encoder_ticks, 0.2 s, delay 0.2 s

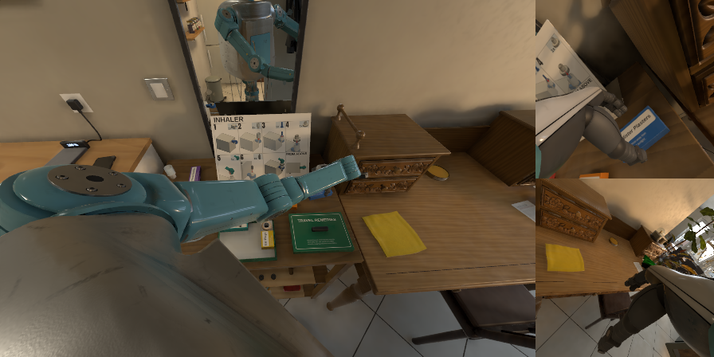R joints 27 59 -3 122 54 -91 28, 451 -370 289, 0 0 -100, 100 0 0, 96, tips 15 -12 123, 21 106 124, 4 106 125. L joints 52 -2 -28 42 -17 -80 81, 620 214 56, -1 -1 -100, -54 -84 1, 76, tips 15 -1 124, 21 -92 125, 4 -92 125. Torso joints 377. Base. Head 42 48. Camera 105 53 632, 50 45 -74, 67 -74 0
2350,2716,2013,3436,2665,1017,2371,96,15,-12,123,21,106,124,4,106,125,2644,2029,1732,2523,1859,1143,2970,76,15,-1,124,21,-92,125,4,-92,125,377,0,0,2048,2525,2589

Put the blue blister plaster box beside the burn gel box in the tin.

2351,2717,2013,3436,2665,1016,2371,96,15,-12,123,21,106,124,4,106,125,2662,2031,1673,2459,1895,1182,3012,66,15,-6,124,21,-87,125,4,-87,125,377,0,0,2048,2525,2589
